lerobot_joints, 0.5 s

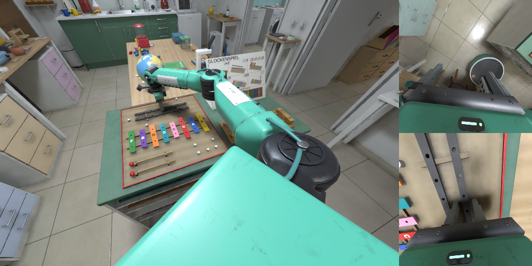R joints 82 34 -92 46 -90 81 -53, 774 -402 32, 0 0 -100, 91 -42 0, 34. L joints -6 115 18 114 117 -90 29, 442 446 318, 0 0 -100, 0 -100 0, 110. Torso joints 568. Base. Head -46 48. Camera 109 -56 577, 46 -48 -75, -72 -69 0
{"right_j1.pos": 82.1, "right_j2.pos": 34.0, "right_j3.pos": -91.8, "right_j4.pos": 45.6, "right_j5.pos": -90.4, "right_j6.pos": 81.1, "right_j7.pos": -53.3, "right_grip.pos": 31, "left_j1.pos": -5.7, "left_j2.pos": 114.7, "left_j3.pos": 18.2, "left_j4.pos": 114.0, "left_j5.pos": 117.1, "left_j6.pos": -90.1, "left_j7.pos": 29.3, "left_grip.pos": 100, "t1.pos": 568.3, "forward.pos": 0.0, "left.pos": 0.0, "turn_left.pos": 0.0, "pan.pos": -46.3, "tilt.pos": 48.1}

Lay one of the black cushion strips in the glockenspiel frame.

{"right_j1.pos": 81.7, "right_j2.pos": 34.2, "right_j3.pos": -91.7, "right_j4.pos": 45.9, "right_j5.pos": -90.4, "right_j6.pos": 80.3, "right_j7.pos": -53.3, "right_grip.pos": 0, "left_j1.pos": -5.7, "left_j2.pos": 114.7, "left_j3.pos": 18.2, "left_j4.pos": 114.0, "left_j5.pos": 117.1, "left_j6.pos": -90.1, "left_j7.pos": 29.3, "left_grip.pos": 100, "t1.pos": 568.3, "forward.pos": 0.0, "left.pos": 0.0, "turn_left.pos": 0.0, "pan.pos": -46.3, "tilt.pos": 48.1}
